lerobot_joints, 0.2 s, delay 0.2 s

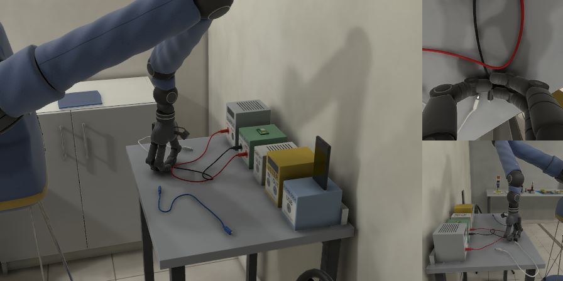R joints 118 13 -126 126 -49 7 -23, 546 20 0, -3 4 -100, -78 -63 0, 0, tips 0 -13 157, 15 4 158, -15 11 159. Torso joints 574. Camera 181 -1455 778, 31 86 -41, 94 -34 0
{"j1.pos": 117.8, "j2.pos": 13.3, "j3.pos": -126.1, "j4.pos": 126.1, "j5.pos": -48.9, "j6.pos": 7.3, "j7.pos": -22.5, "grip.pos": 0, "thumb_x.pos": 0.0, "thumb_y.pos": -12.7, "thumb_z.pos": 156.9, "index_x.pos": 15.2, "index_y.pos": 4.1, "index_z.pos": 157.6, "middle_x.pos": -15.2, "middle_y.pos": 10.8, "middle_z.pos": 158.6, "t1.pos": 574.3}

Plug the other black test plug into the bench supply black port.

{"j1.pos": 118.1, "j2.pos": 13.5, "j3.pos": -125.9, "j4.pos": 126.2, "j5.pos": -49.1, "j6.pos": 7.8, "j7.pos": -22.5, "grip.pos": 0, "thumb_x.pos": 0.0, "thumb_y.pos": 2.6, "thumb_z.pos": 146.7, "index_x.pos": 15.2, "index_y.pos": -7.9, "index_z.pos": 151.6, "middle_x.pos": -15.2, "middle_y.pos": -3.4, "middle_z.pos": 151.2, "t1.pos": 574.1}
